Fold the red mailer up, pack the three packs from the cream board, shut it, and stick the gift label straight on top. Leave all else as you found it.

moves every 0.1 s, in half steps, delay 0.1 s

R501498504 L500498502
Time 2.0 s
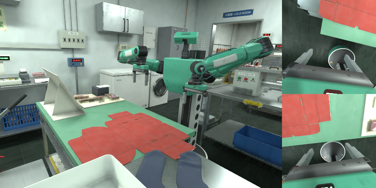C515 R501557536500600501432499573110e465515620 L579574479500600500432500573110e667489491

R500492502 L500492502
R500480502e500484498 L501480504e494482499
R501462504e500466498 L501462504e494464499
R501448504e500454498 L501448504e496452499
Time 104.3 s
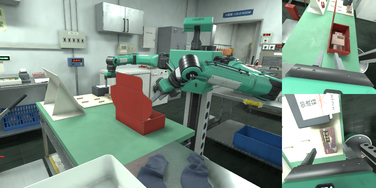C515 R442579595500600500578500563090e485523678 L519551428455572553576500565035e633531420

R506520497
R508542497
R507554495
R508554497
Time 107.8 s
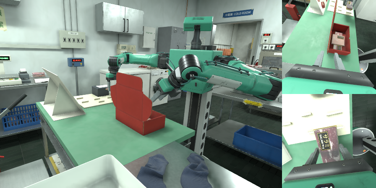C515 R452577562500600501577500564069e465520654 L519551428455572553576500565035e633530420

R544496375e449488374
R546496379e458490372
R555498384e468490369
R564498388
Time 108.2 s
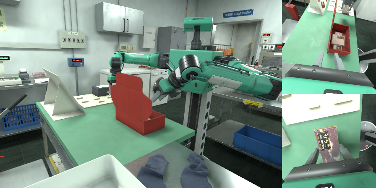C515 R460577536500600501577500564069e454517629 L519551428455572553576500565035e633530420

R575498395500498500500
R581498398
R584500402
R584500402e510494378
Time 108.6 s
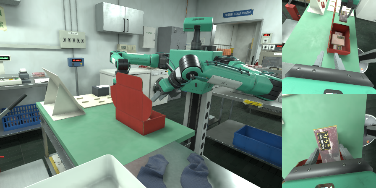C515 R475578513500600501576499565069e450516602 L519551428455572553576500565035e633530420

R586500402
R584498404
R584506404
R578522409
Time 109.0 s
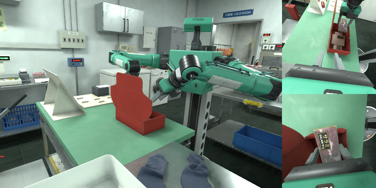C515 R492578492500600501576499565069e454515577 L519551427455572553576500565035e633530420

R554560438
R526592470
R505582495
R498548502e502524498
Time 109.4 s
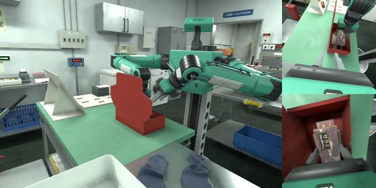C515 R504589478500600501576499565069e460522559 L520551427454572553576500565035e633530420

R499518504e502506498
R501506504498500500515
hold
hold
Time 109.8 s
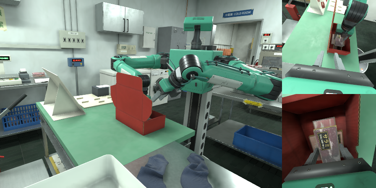C515 R504596478500600500576500565082e460524559 L519551428455572553576500565035e634530420

hold
hold
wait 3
R499498504
hold
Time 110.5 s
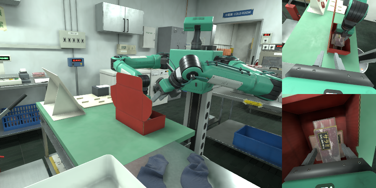C515 R504596478500600500576500565084e460524559 L519551427455572553576500565035e634530420

hold
hold
R500470502
R499438504500500500460
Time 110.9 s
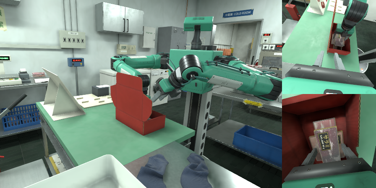C515 R503594478500600500576500565084e460524560 L519551427455572553576500565035e634530420

R490408515500500498460
R476396532495500495460
R451410557484500486474
R430436580472500475500
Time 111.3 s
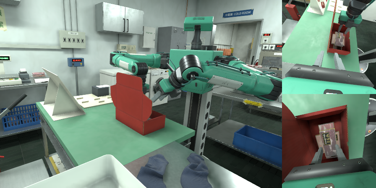C515 R500577482502600497576500565035e458517565 L520551427454572553576500565035e634530420

R416452596466500470500
R414456598463500469500e481524698
R416454592463500469500
R414446582463500469500
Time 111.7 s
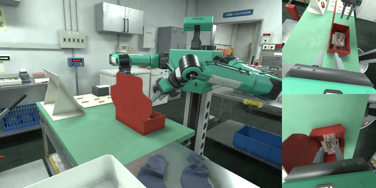C515 R483567501523594473576500565035e450519602 L519551428455572553576500565035e634530420

R410438563463500469500
R406434535466500470500
R405448485475500477500
R416468443484500484500
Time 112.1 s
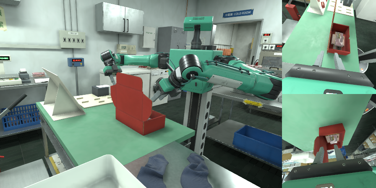C515 R461553511542576450576500564035e454523629 L519550428455572552576500565035e633529420

R452486446491498493500
R487496476
hold
R506496503
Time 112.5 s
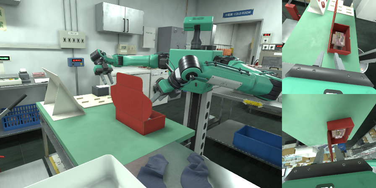C515 R454552504545572447576500565035e453525623 L519551427455572553576500565035e633529420

hold
hold
R501500496
R503500495
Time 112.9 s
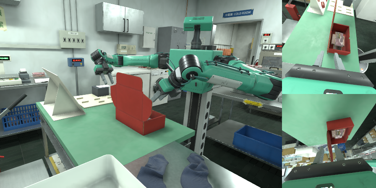C515 R454552504545572447576500565035e453525623 L519551428455572553576500565035e633529420

hold
hold
hold
R531520476506500497500e494498469 L481522521499500494500
R554540454512500496500 L459542538499500490500
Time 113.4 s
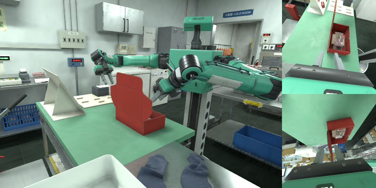C515 R454552503545572447576500565035e452525622 L519551428455572553576500565035e633529420

R552544451 L457546542
R534532465504500499465 L472532532500500498465
R522516485 L489516522
hold
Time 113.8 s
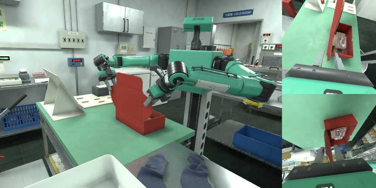C515 R463561494547574452576495565023e451526614 L511559435458574552576497565025e626533421

hold
hold
hold
R504496501500502500500 L502496502500496500500
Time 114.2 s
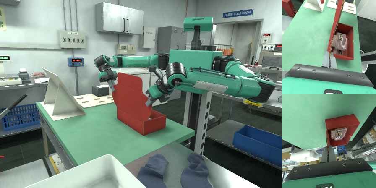C515 R464561494546574451576495565002e451526613 L511560436458574552576497565002e625533422

R509496505500518500500 L505496505500480500500
R513496508500540502500 L510496511498462500500
R521496509502560502500 L515496518498442500500
R526496511504570501500 L515496522498428498500e563474491
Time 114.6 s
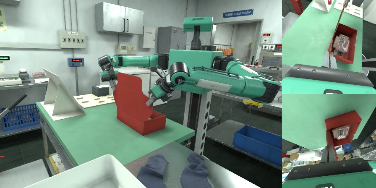C515 R465561495535575444587496549002e452525618 L512560437449575543562497578002e630533421

R527498506504574501500 L511496523497426496500e544462494
R527500504504574501500 L507498523497426496500
R528500500506574501500e492502471 L504500526497426496500e494492499
R529502494506578501500e489534437 L502500528497424496500e464530503
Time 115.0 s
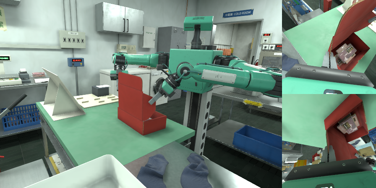C515 R470561496501576435600497498002e453520624 L514559441435576509512498599002e641526419

R527500490504582501500e487534407 L496498527497420496500e432534507
R526500484504586501500e489516376 L490498528498416498500e409512510
R526500484502580502500e494504368 L489498526498422498500
R518498487502548500500 L492498517500452500500
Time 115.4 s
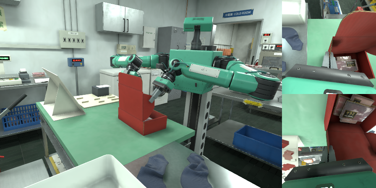C515 R475560495462577448580499440002e451525608 L513559446443576470453500588002e629530421

R511498492500516500528 L497498510500484500528
hold
hold
hold
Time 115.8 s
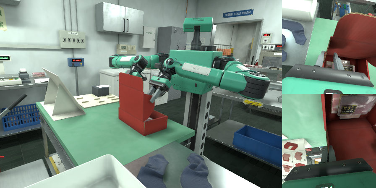C515 R476560493455577454571500430002e451525596 L512559448448576462441500581030e620530422

hold
hold
hold
hold
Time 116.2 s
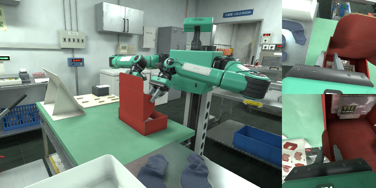C515 R476560493456577454572499430031e450525596 L513559448448576462442500581030e621530422

R507494509500496500500 L509494505500504502500
R528476541496476503500 L541476521499524504500
R542462569493454505515 L573462530497546506515
R518474576495434505500 L580472507495566507500e640494487
R482498561495422505500 L561496474497576505500e645496496
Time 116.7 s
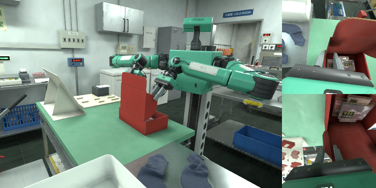C515 R481557500463575445582499443034e450524608 L520556451440575471456500590034e631529420

R453508539492424503500 L535510445499574506500e626492503
R442504522490434501500 L516508437501566508500
R439502512490440499500 L506502437501562510500
R442498502488442498500 L494498442504558514500
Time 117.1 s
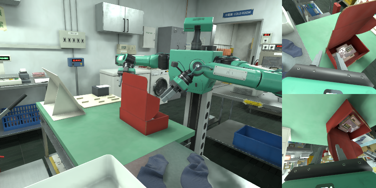C515 R474557510494572431600500491046e457524639 L528556443431572503505501600045e656528420

R447498493486442498500 L485500448504556516500e476552503
R449500483483442496509 L477502453506558515509e446578505
R454508462481438495500e479554432 L459510463510564517500e402590509
R462514441476432489500e471586391 L437518470513568520500e361576515
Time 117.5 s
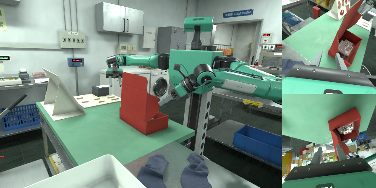C515 R462557509525565428595499532055e458525641 L525556431432564535546500589049e654538421

R474516443480442489500e476576386 L439518480513558518500
R488506469487468494500 L467508492508530511500
L497496505501508504500
hold
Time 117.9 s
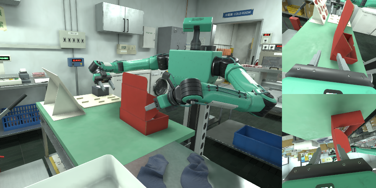C515 R455561498556553436576499565055e454538623 L514560426445553565576499565054e631548424

hold
hold
hold
R500500498 L498500498
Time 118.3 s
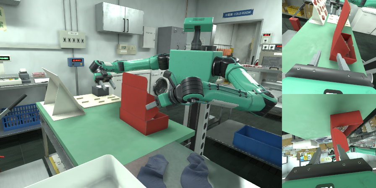C515 R456560499556553436576500565055e454538623 L515559427444553564575500566054e632548424

R500500500 L498500498
hold
hold
hold
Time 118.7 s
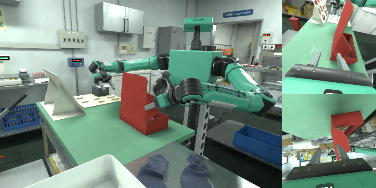C515 R455560499556553436576500565055e454539623 L514559426444553564575500566054e631548424

R540500499 L504500526
R576502496 L503502550
R582502493 L504502560
R563498487 L504500556
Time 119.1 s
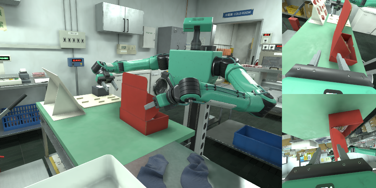C515 R463561498555553436576500565055e454539624 L514560431444553564575500566054e632550424

R553500477 L493498555
R554498464 L480498559
R552498455 L468498561e468500504
R548498449 L463498557e464498505
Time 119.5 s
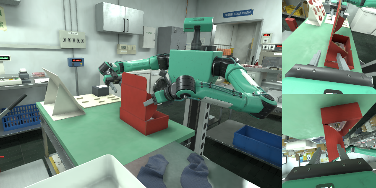C515 R475561494555553436576500565055e454540622 L512560443444553564575500566054e633552424

R534498455500500500500 L467498543
R520500467500500500475 L473498526500500500476
R503498479 L481498509
R496498488500500500461 L486498500500500500460
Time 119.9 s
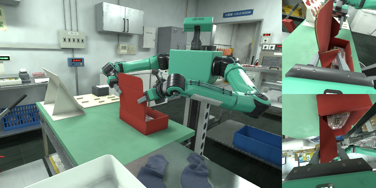C515 R481561484556553436576500566047e453541613 L505560452444553564576500566049e627551425

R495498495 L493498495500500500477
L500498498
R502498502500500500497
hold
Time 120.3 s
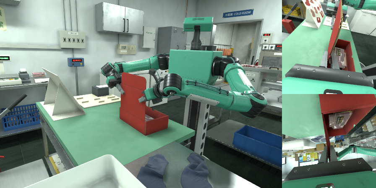C515 R480561483556553436576499565008e453541611 L503560452446553565577500564011e624551426

L502498498500496502497
L503496495500496502530
L514486486
L526472470496498499532
L540452450482504486500
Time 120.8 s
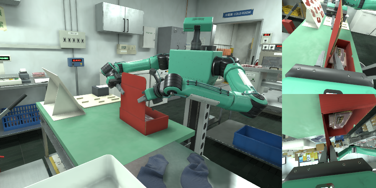C515 R480561483556553436576499565008e453541611 L504559450445553565576500565040e625551426

L539434434466512472505
L497420432455510464500e421370495
Re499500494 L447418449448504459500e369350520
R500498502500500500500 L415422495441500454500e342350552
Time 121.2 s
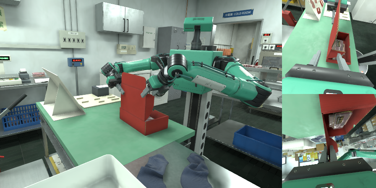C515 R480561483556553436576500565008e453541611 L509547438458573554580500561056e620534423

L407432547439500452500e330360584
L409456589437500452500e332380612
L420478606439500456500
L441494597458500471500
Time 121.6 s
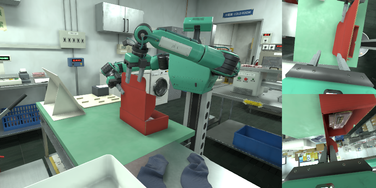C515 R480561483556553436576499565008e453540611 L491534443487597518580499560056e588505438

L460496576
L474500560
L479498555500500500500
L494498543
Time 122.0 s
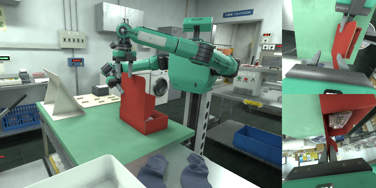C515 R480561483556553436576500565008e453541611 L480533461500600500579500561056e572499453

L512500531
L529504522e519504479
L537510523e523504475
L538522527
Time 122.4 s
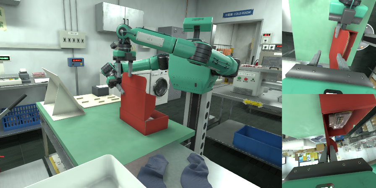C515 R480561483556553436576500566008e453541611 L481533468500600500580500561055e571499454

L536534527
L529546522
L522550515
L513538508
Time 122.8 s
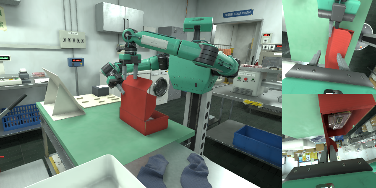C515 R481561483556553436575500566008e453541611 L488538473500600500579500561056e576502448

hold
hold
hold
R492486515500502500532 L514522512500500500494
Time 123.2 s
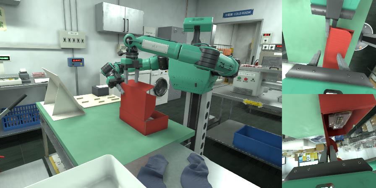C515 R480561483556553436575499566008e453541611 L489543474501600500580499561056e577505447

R480472531503502504540 L523540523502500500496
R461448552516506516536 L528544525500500500500
R449444557530508524495 L525534521498502502500e514512486
R444494534521502517500 L527530519497500505500e518512483
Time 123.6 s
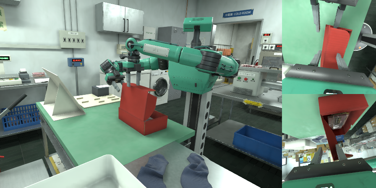C515 R476556489552558438577500564050e452537615 L493548477501600501579499561052e579508445

R451562499504492501471 L529530520497500506500e516516484
R476604469495484491500 L529534520
R500606456490482489489 L529536520500500500500
R526600450489484491500 L531536522498500502500
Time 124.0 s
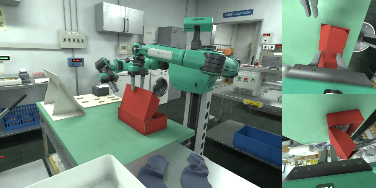C515 R466564491552564444574499567011e452537613 L498554482498600499580502560052e582510441

R541594448489484491500 L533536522495500507500
R554588448491484491500 L531536520491500511500
R558582452491484491500e518554437 L527538519486500516500
R556560466e514538458 L524542517481500525500
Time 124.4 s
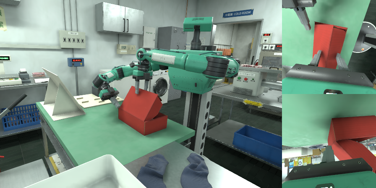C515 R473584480563556446565499576000e455551601 L504561486494600496579507560052e586513438

R548534481 L527548519478500529497
R531512494 L526550517474500534500
L522552515474502534496
L516550512478502529497
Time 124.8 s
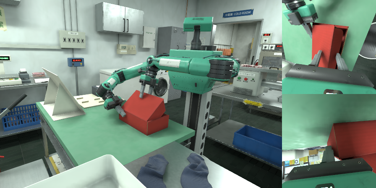C515 R482592475566553447562500578000e457556596 L509570490475595481575532558049e589515435

L513544508483500523500e496514503
L509526505489500512500e498508500
hold
L502502500
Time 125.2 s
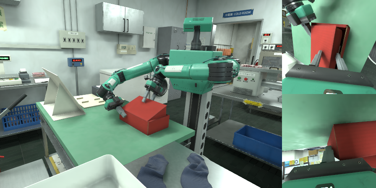C515 R482593475567553447562500578000e457557596 L512578492459586469568551552048e590518435

hold
hold
hold
L508510503514500482508
R501494504 L513520508526500466520
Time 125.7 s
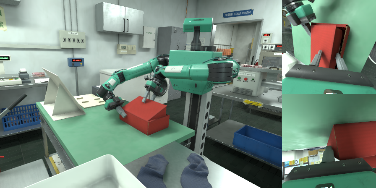C515 R482593475566553447562500578000e457557596 L512578492460586469568551552048e589518435

R478474513 L515524510529502464500
R453448525500500500536 L518524514524502470500
R444424548501502504500 L516524512519500475500
R449416570501504508500 L511522509514500482500
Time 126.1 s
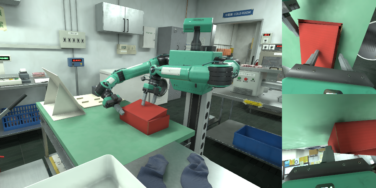C515 R477589477566553447562500578001e456554598 L514582494480597486577524559068e590522435

R447424586502506516500 L506516503507500491500
R443438597503510524500 L506510501
R437458601504512528500 L504504501500500498500
R433470604504514528500 L504498499
